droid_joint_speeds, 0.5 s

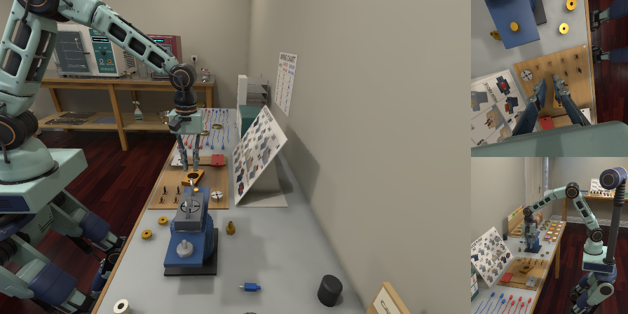R joints -18 26 -17 100 9 56 88, 521 40 144, 0 0 -100, -100 0 0, 19. Torso joints 336. Base. Camera 631 -600 514, 6 88 -47, 100 -5 3

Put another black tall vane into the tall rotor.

[-0.06, 0.18, 0.06, 0.13, 0.06, -0.31, 0.05, 0.86, 0.000, 0.000, 0.000, 0.000]
